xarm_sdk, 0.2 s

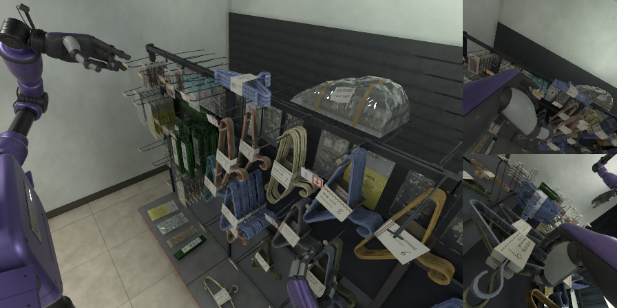R 915 -615 1308, 99 10 2, -10 98 15, 63, tips 26 44 217, 37 134 219, 7 133 219, -21 132 213, -48 142 191. L 557 356 1944, 44 -76 -48, -86 -51 2, 104, tips 31 -12 217, 38 -188 216, 9 -97 202, -22 -182 213, -49 -181 180. Camera 294 -831 2247, 50 65 -57, 79 -61 0
right.set_servo_cartesian([915.3, -614.6, 1308.0, 81.0, 81.1, 86.9])
right.set_gripper_position(319)
right.move_thumb(26.0, 44.1, 217.3)
right.move_index(36.7, 133.8, 219.2)
right.move_middle(6.9, 132.9, 218.9)
right.move_ring(-21.2, 132.2, 212.9)
right.move_little(-48.3, 142.3, 191.4)
left.set_servo_cartesian([557.3, 356.0, 1944.2, 177.5, -61.3, -56.9])
left.set_gripper_position(526)
left.move_thumb(31.5, -12.5, 217.5)
left.move_index(37.6, -188.2, 216.2)
left.move_middle(8.6, -97.1, 202.3)
left.move_ring(-21.8, -182.0, 212.8)
left.move_little(-49.1, -180.7, 180.0)

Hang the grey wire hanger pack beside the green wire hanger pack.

right.set_servo_cartesian([915.2, -614.9, 1308.1, 80.7, 81.0, 86.6])
right.set_gripper_position(246)
right.move_thumb(25.5, 58.6, 214.4)
right.move_index(36.7, 127.3, 218.7)
right.move_middle(7.4, 127.4, 218.4)
right.move_ring(-21.2, 129.7, 212.4)
right.move_little(-48.3, 141.8, 191.4)
left.set_servo_cartesian([562.6, 352.9, 1945.0, 177.6, -60.7, -57.8])
left.set_gripper_position(502)
left.move_thumb(31.5, -12.3, 217.7)
left.move_index(37.8, -190.3, 215.3)
left.move_middle(8.5, -86.5, 195.2)
left.move_ring(-21.9, -182.0, 212.8)
